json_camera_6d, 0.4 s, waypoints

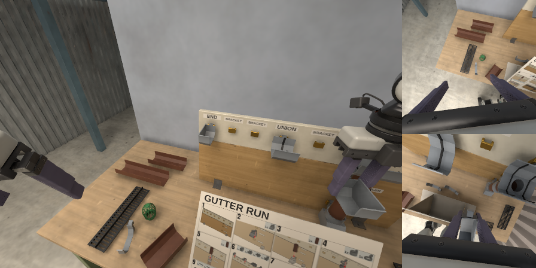R 352 138 398, 0 84 54, 99 8 -14, 40. L -311 116 311, -4 61 80, 99 -6 9, 128. Base. Camera 658, 0 -84 -54
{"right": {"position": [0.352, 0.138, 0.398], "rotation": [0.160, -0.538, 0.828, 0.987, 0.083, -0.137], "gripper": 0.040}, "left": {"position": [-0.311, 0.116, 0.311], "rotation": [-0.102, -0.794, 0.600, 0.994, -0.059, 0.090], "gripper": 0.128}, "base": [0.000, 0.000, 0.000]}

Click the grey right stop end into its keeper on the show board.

{"right": {"position": [0.351, 0.138, 0.398], "rotation": [0.160, -0.537, 0.828, 0.987, 0.082, -0.138], "gripper": 0.000}, "left": {"position": [-0.311, 0.116, 0.311], "rotation": [-0.102, -0.795, 0.597, 0.994, -0.060, 0.090], "gripper": 0.128}, "base": [0.034, -0.002, -0.136]}
